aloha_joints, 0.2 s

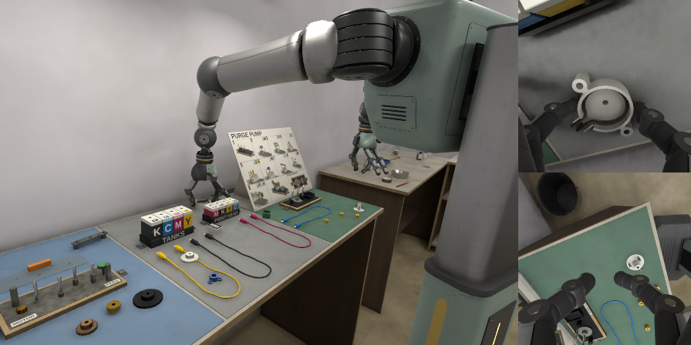R joints 107 52 -123 116 -67 0 -30, 461 -280 148, 1 0 -100, -100 -3 -1, 19, tips 0 -19 145, 23 102 129, 0 18 146, -23 102 129. L joints 79 30 -108 54 -64 6 24, 637 311 20, 1 0 -100, 6 100 0, 53, tips 0 37 145, 23 -99 133, 0 -33 146, -23 -99 133. Torso joints 821. Base. Camera -362 702 427, 82 -51 -26, -51 -86 7
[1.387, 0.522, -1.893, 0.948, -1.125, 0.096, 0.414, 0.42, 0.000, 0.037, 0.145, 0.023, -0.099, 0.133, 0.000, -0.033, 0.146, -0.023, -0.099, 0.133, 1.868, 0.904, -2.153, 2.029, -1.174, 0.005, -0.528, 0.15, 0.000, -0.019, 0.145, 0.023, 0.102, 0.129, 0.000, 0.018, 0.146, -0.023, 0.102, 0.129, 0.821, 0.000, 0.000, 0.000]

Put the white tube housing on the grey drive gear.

[1.387, 0.522, -1.893, 0.948, -1.125, 0.096, 0.414, 0.29, 0.000, 0.022, 0.142, 0.023, -0.092, 0.138, 0.000, -0.013, 0.142, -0.023, -0.092, 0.138, 1.868, 0.904, -2.153, 2.029, -1.174, 0.005, -0.529, 0.16, 0.000, -0.020, 0.145, 0.023, 0.102, 0.129, 0.000, 0.018, 0.146, -0.023, 0.102, 0.129, 0.821, 0.000, 0.000, 0.000]
